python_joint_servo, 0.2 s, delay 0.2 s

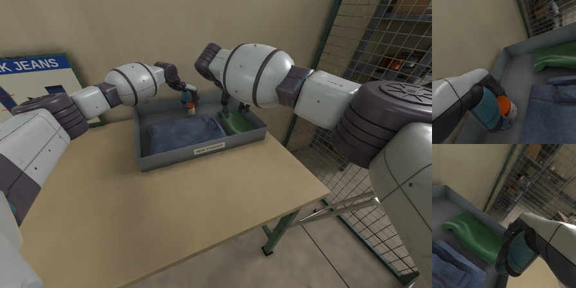R joints 123 -10 -90 63 54 -100 104, 825 272 952, 2 0 -100, 82 -57 2, 50, tips 21 23 153, 30 93 155, 6 94 155. L joints 102 58 -67 64 78 -53 0, 913 578 854, 0 0 -100, -100 6 0, 46, tips 21 -23 153, 30 -89 154, 6 -90 154. Torso joints 364. Base. Head 29 41. Camera 231 40 1321, 66 36 -66, 48 -88 0
right.servo_j([2.139, -0.176, -1.568, 1.098, 0.935, -1.750, 1.819])
right.gripper.move(0.050)
right.move_thumb(0.021, 0.023, 0.153)
right.move_index(0.030, 0.093, 0.155)
right.move_middle(0.006, 0.094, 0.155)
left.servo_j([1.775, 1.009, -1.165, 1.108, 1.363, -0.926, -0.001])
left.gripper.move(0.046)
left.move_thumb(0.021, -0.023, 0.153)
left.move_index(0.030, -0.089, 0.154)
left.move_middle(0.006, -0.090, 0.154)
torso.move(0.364)
base.move(0.000, 0.000, 0.000)
head.move(0.498, 0.722)

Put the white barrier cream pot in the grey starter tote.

right.servo_j([2.138, -0.177, -1.569, 1.095, 0.935, -1.749, 1.818])
right.move_thumb(0.021, 0.022, 0.153)
left.servo_j([1.761, 1.001, -1.163, 1.094, 1.363, -0.912, -0.010])
left.gripper.move(0.031)
left.move_thumb(0.022, -0.038, 0.151)
left.move_index(0.029, -0.080, 0.153)
left.move_middle(0.005, -0.084, 0.153)
head.move(0.497, 0.722)
